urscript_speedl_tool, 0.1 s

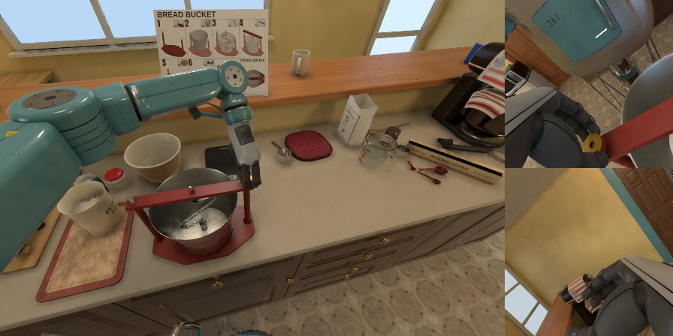R 483 59 354, 8 14 99, 100 0 -8, 40, tips 15 19 124, 21 74 125, 4 74 125. L -17 374 329, 1 100 1, -44 0 90, 20, tips 16 -29 124, 24 -64 125, 7 -65 125. Base. Head 5 46. Camera 589, 0 72 70, 100 0 0

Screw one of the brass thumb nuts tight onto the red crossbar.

speedl(in_tool([0.000, 0.000, 0.000, 0.00, 0.00, 0.00]), a=5) # right
rq_move(148) # right
set_thumb([0.000, 0.000, 0.000]) # right
set_index([0.000, 0.000, 0.000]) # right
set_middle([0.000, 0.000, 0.000]) # right
speedl(in_tool([0.002, 0.007, 0.002, 0.03, -0.01, 2.02]), a=5) # left
rq_move(240) # left
set_thumb([0.000, 0.000, 0.000]) # left
set_index([0.000, 0.000, 0.000]) # left
set_middle([0.000, 0.000, 0.000]) # left
set_base([0.000, 0.000, 0.00])
set_head([0.00, 0.00])
